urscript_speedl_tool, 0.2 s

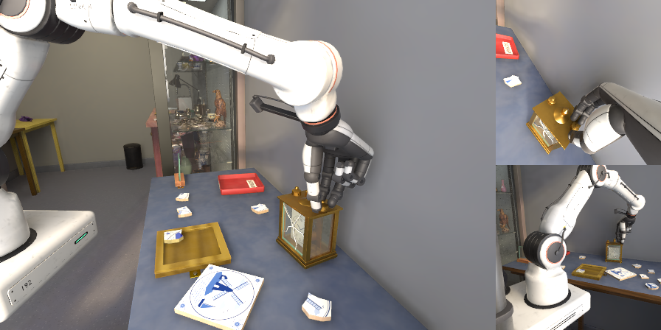R 162 240 514, -2 100 1, 72 1 70, 21, tips 21 44 177, 34 86 178, 9 88 178, -14 60 81, -31 59 73. Base. Camera 398, 0 30 96, 100 1 0

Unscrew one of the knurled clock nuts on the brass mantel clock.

speedl(in_tool([0.005, 0.002, 0.002, 0.00, -0.03, 1.10]), a=5)
rq_move(207)
set_thumb([0.000, 0.006, 0.000])
set_index([0.000, 0.000, 0.000])
set_middle([0.000, 0.000, 0.000])
set_ring([0.005, -0.021, 0.019])
set_little([0.001, -0.003, 0.028])
set_base([0.000, 0.000, 0.00])
